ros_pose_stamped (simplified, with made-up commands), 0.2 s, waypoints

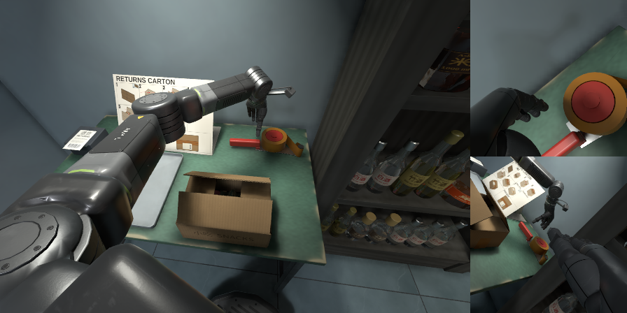R 349 -274 1063, 16 30 -94, 44 83 34, 28, tips 56 104 74, 26 141 100, 4 153 102, -17 142 101, -40 123 85. L 648 288 892, -20 -8 -98, -91 -36 21, 96, tips 15 12 123, 21 -106 124, 4 -107 125, -12 -107 122, -27 -103 103. Base. Head 31 46. Camera 74 41 1402, 57 36 -74, 52 -86 -2
right_pose: {position: {x: 0.3494, y: -0.2741, z: 1.0628}, orientation: {x: 0.238, y: 0.956, z: 0.168, w: 0.042}}
right_gripper: {position: 0.0284}
right_thumb: {thumb_x: 0.0557, thumb_y: 0.1036, thumb_z: 0.0743}
right_index: {index_x: 0.0264, index_y: 0.1411, index_z: 0.1000}
right_middle: {middle_x: 0.0042, middle_y: 0.1529, middle_z: 0.1021}
right_ring: {ring_x: -0.0175, ring_y: 0.1424, ring_z: 0.1008}
right_little: {little_x: -0.0401, little_y: 0.1230, little_z: 0.0850}
left_pose: {position: {x: 0.6484, y: 0.2882, z: 0.8916}, orientation: {x: 0.822, y: -0.560, z: -0.060, w: 0.089}}
left_gripper: {position: 0.0960}
left_thumb: {thumb_x: 0.0154, thumb_y: 0.0123, thumb_z: 0.1230}
left_index: {index_x: 0.0211, index_y: -0.1056, index_z: 0.1242}
left_middle: {middle_x: 0.0042, middle_y: -0.1066, middle_z: 0.1253}
left_ring: {ring_x: -0.0125, ring_y: -0.1070, ring_z: 0.1218}
left_little: {little_x: -0.0274, little_y: -0.1035, little_z: 0.1027}
base: {forward: 0.0000, left: 0.0000, turn_left: 0.000}
head: {pan: 0.544, tilt: 0.811}

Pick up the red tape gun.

right_pose: {position: {x: 0.3494, y: -0.2743, z: 1.0626}, orientation: {x: 0.238, y: 0.956, z: 0.168, w: 0.042}}
right_gripper: {position: 0.0282}
right_thumb: {thumb_x: 0.0558, thumb_y: 0.1036, thumb_z: 0.0742}
right_index: {index_x: 0.0271, index_y: 0.1431, index_z: 0.0972}
right_middle: {middle_x: 0.0042, middle_y: 0.1531, middle_z: 0.1020}
right_ring: {ring_x: -0.0181, ring_y: 0.1448, ring_z: 0.0974}
right_little: {little_x: -0.0402, little_y: 0.1229, little_z: 0.0851}
left_pose: {position: {x: 0.6545, y: 0.3019, z: 0.8928}, orientation: {x: 0.832, y: -0.545, z: -0.057, w: 0.088}}
left_thumb: {thumb_x: 0.0155, thumb_y: 0.0121, thumb_z: 0.1233}
left_index: {index_x: 0.0212, index_y: -0.1056, index_z: 0.1243}
left_middle: {middle_x: 0.0042, middle_y: -0.1064, middle_z: 0.1253}
left_ring: {ring_x: -0.0124, ring_y: -0.1068, ring_z: 0.1219}
left_little: {little_x: -0.0277, little_y: -0.1049, little_z: 0.1018}
base: {forward: -0.0001, left: 0.0001, turn_left: 0.000}
